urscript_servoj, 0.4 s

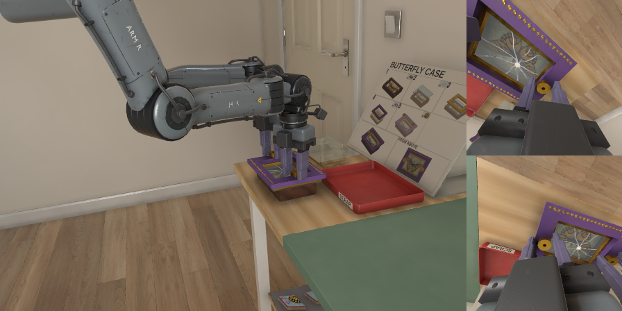R joints 12 -8 -30 75 9 -90 174, 451 -9 68, -1 0 -100, -48 88 1, 36. L joints 13 -1 -3 77 -70 -90 -78, 451 148 69, 0 0 -100, -48 88 0, 36. Torso joints 650. Base. Camera 90 -893 474, 21 91 -35, 96 -26 -9
servoj([0.2176, -0.1381, -0.5194, 1.3014, 0.1511, -1.5660, 3.0299]) # right
rq_move(158) # right
servoj([0.2318, -0.0146, -0.0564, 1.3359, -1.2298, -1.5731, -1.3544]) # left
rq_move(158) # left
set_torso([0.650])
set_base([0.000, 0.000, 0.0000])

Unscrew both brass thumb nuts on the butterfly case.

servoj([0.2268, -0.1358, -0.5368, 1.2960, 0.1726, -1.5673, 3.0299]) # right
rq_move(255) # right
servoj([0.2357, -0.0115, -0.0592, 1.3305, -1.2341, -1.5692, -1.3649]) # left
rq_move(255) # left
